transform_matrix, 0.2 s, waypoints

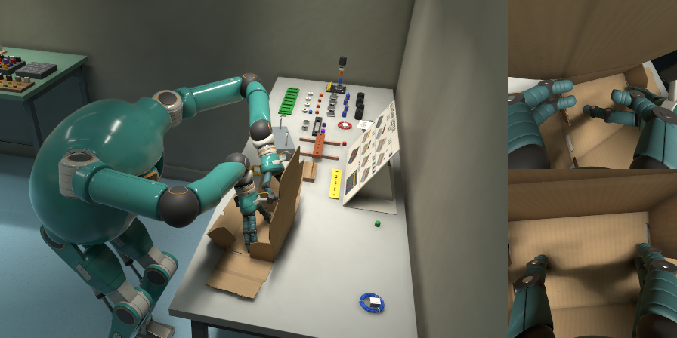R 525 -6 19, 37 -4 -93, -3 -100 3, 126, tips 0 -76 145, 12 74 147, -12 73 148. L 560 86 91, 52 -55 -66, -37 -84 41, 47, tips 0 33 129, 12 -32 131, -12 -29 130. Base. Camera 844 -1061 943, -27 80 -53, 94 34 3
right matrix: 0.929 -0.028 0.370 0.525 -0.013 -0.999 -0.042 -0.006 0.370 0.035 -0.928 0.019; gripper: 0.126; thumb: 0.000 -0.076 0.145; index: 0.012 0.074 0.147; middle: -0.012 0.073 0.148
left matrix: 0.771 -0.368 0.520 0.560 -0.030 -0.837 -0.547 0.086 0.636 0.406 -0.656 0.091; gripper: 0.047; thumb: 0.000 0.033 0.129; index: 0.012 -0.032 0.131; middle: -0.012 -0.029 0.130
base: 0.000 0.000 0.000

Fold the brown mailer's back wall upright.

right matrix: 0.935 -0.039 0.353 0.526 -0.012 -0.997 -0.078 -0.011 0.355 0.069 -0.932 0.000; gripper: 0.118; thumb: 0.000 -0.056 0.151; middle: -0.012 0.053 0.153
left matrix: 0.776 -0.362 0.516 0.564 -0.025 -0.835 -0.549 0.087 0.630 0.413 -0.657 0.084; gripper: 0.050; index: 0.012 -0.033 0.131; middle: -0.012 -0.036 0.132
